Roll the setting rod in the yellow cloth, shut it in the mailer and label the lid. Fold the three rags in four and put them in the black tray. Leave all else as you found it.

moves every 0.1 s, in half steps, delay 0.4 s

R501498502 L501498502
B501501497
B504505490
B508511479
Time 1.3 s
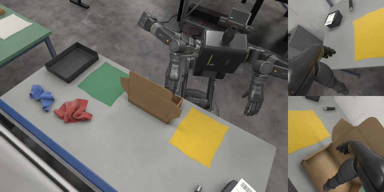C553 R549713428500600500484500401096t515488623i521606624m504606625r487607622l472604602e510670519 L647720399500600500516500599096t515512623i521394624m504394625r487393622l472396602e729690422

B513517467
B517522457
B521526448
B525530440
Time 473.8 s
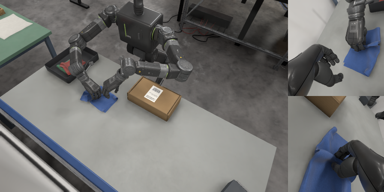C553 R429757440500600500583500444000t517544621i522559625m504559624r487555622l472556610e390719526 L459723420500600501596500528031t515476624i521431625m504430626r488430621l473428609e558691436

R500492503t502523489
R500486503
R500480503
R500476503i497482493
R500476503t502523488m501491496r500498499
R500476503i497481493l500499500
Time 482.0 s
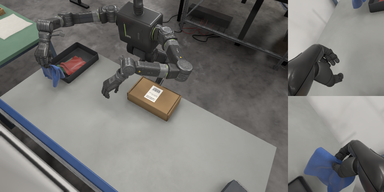C553 R361711460498599487484487402000t514543622i518558626m504558625r487553621l472554610e368697561 L459723420500600500596500528031t515476624i521431625m504430626r488430621l473428609e558691436

R459540516490526506500r500499500e497514531
R466548515488526507500
R473552515487526506500
R489550512488518505500
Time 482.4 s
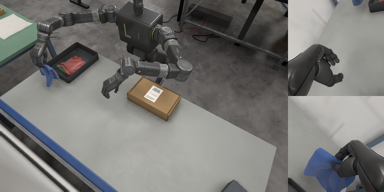C553 R352714463493598482464481409000t514543622i518558626m504558625r487553621l472554610e367699566 L459723420500600500596500528031t515476624i521431625m504430626r488430621l473428609e558691436

R500548513490512506500
R515546521491506508500
R523544530492502506500
R521534532493500504500
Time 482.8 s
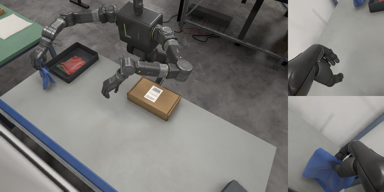C553 R344724465485596476449472419000t514543622i518558626m504558625r487553622l472554610e367703573 L459723420500600501596500528031t515476624i521431625m504430626r488430621l473428609e558691436

R519524526494500502500
R512514514
hold
R503498500
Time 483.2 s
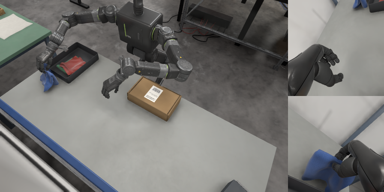C553 R347734470480593470448464423000t514543622i518558626m504558625r487553622l472554610e367708580 L459723420500600501596500528031t515476624i521431625m504430626r488430621l473428609e558691436

hold
hold
hold
hold
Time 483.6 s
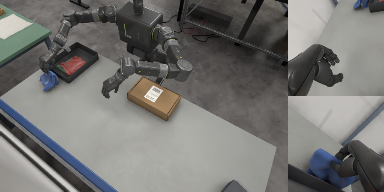C553 R348737472479593469448462423000t514543622i518558626m504558625r487553622l472554610e368710585 L459723420500600500596500528031t515476624i521431625m504430626r488430621l473428609e558691436

hold
R504498505 L495496509500502500500
R506500510498500501500 L486496517500506503500
R510502515 L475496529500510503500
R511502517 L469496534500512503500
R511500517498500501500 L464496538500514503500
R513502518 L464496538500514503500
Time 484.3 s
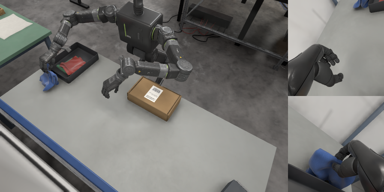C553 R349737472480593469448463423000t514543622i518558626m504558625r487553622l472554610e368709585 L459723421500600501596500527031t515476624i521431625m504430626r488430621l473428609e558691436

R514502517 L465496540500514503500
R513502515 L465494540500514503500
R513502515498500501500 L464496538500514503500e465496498
R511504517 L466496537500514503500e467496499
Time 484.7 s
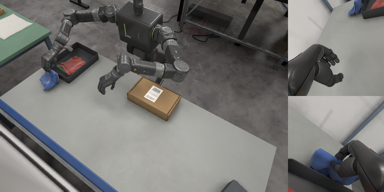C553 R350737475479592468448461424000t514543622i518558626m504558625r487553622l472554610e368709589 L452722427498600500598501519031t515476624i521431625m504430626r488430621l473428609e553692435

R512504514 L464496538501514504500e463498500
R510502512 L465496540501514504500
R510500512498500501500 L464494538500514503500
R512504514 L466496537500514503500
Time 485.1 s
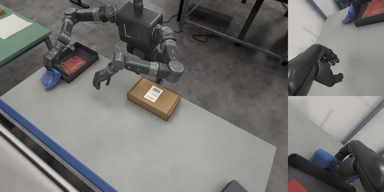C553 R353738478478592467448461424000t514543622i518558626m504558625r487553622l472554610e369709592 L444722435497600501600503509031t515476624i521431625m504430626r488430621l473428609e546692434

R513504515 L465496540500514503500
R513502515 L465496540501514504500
R513502515498500501500 L467494538501514504500
R514502517 L466496537500514503500
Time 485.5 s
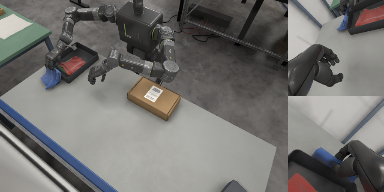C553 R354739481478592467449460424000t514543622i518559626m504558625r487553622l472554610e369708595 L436721443495600501600505499031t515476624i521431625m504430626r488430621l473428609e538692434

R515502518 L466496537500514503500
R514502520 L466496537500514503500e460496508
R515504521 L466496537501514504500
R517502520 L467496538500512503500
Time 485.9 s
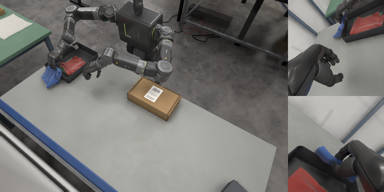C553 R356741484478591466449459424000t514543622i518559626m504558625r487553622l472554610e370708598 L428721451493600502599507488031t515476624i521431625m504430626r488430621l473428609e530692435

R514500517 L472496532500510503500
R513500512 L481496524500508503500
R506500508 L493496511
hold
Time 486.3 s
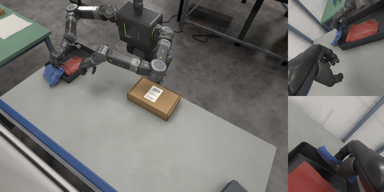C553 R359742488477591466449459425000t514543622i518559626m504558625r487553622l472554610e371707602 L420721459492600503597509478031t515476624i521431625m504430626r488430621l473428609e522692436

L503498500
hold
hold
hold
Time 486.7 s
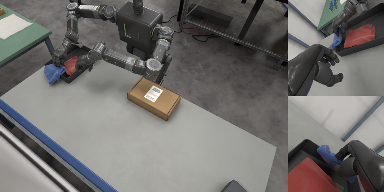C553 R361742491477591466449459425000t514543622i518559626m504558625r487553622l472554610e372706604 L415720464491599503596510473031t515476624i521431625m504430626r488430621l473428609e517693438

R504496499 L504498499
hold
hold
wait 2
R503498500
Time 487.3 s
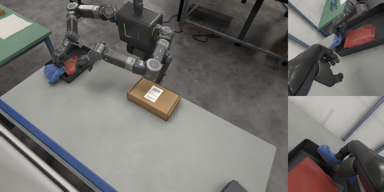C553 R361742491477591466449459425000t514543622i518559626m504558625r487553622l472554610e372706604 L415720464490599503596510473031t515476624i521431625m504430626r488430621l473428609e517693438

hold
R505498503
R508500506
R510502512498500501500
R514502517497500503500
R515502518497500503500
R515504518
R514504517498500501500
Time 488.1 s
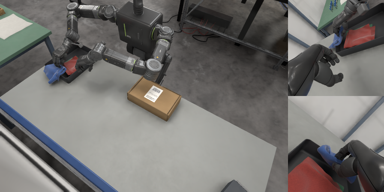C553 R362743491477591466449459425000t514543622i518559626m504558625r487553622l472554610e372706605 L415720463490599503596510473031t515476624i521431625m504430626r488430621l473428609e517693438

R515504518497500503500 L504498499
R514502520
R515502518
R514502517
